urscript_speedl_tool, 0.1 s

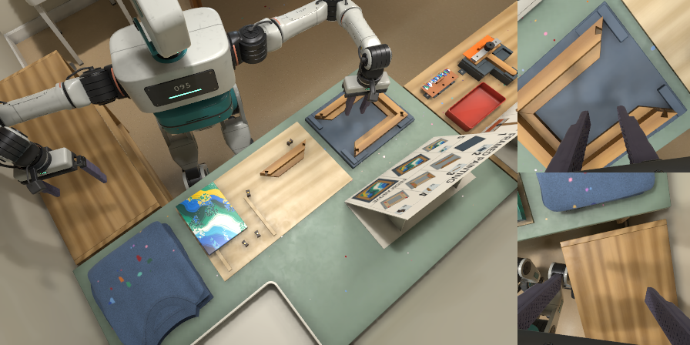R -566 820 302, 0 100 0, -96 0 -29, 128. L 288 934 603, 1 100 1, -99 1 -11, 42. Base. Camera 1027, -5 93 37, 100 5 0

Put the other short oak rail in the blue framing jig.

speedl(in_tool([0.000, 0.000, 0.000, 0.00, 0.00, 0.00]), a=5) # right
rq_move(0) # right
speedl(in_tool([0.144, 0.213, -0.008, 0.02, -0.02, 0.91]), a=5) # left
rq_move(172) # left
set_base([0.000, 0.000, 0.00])
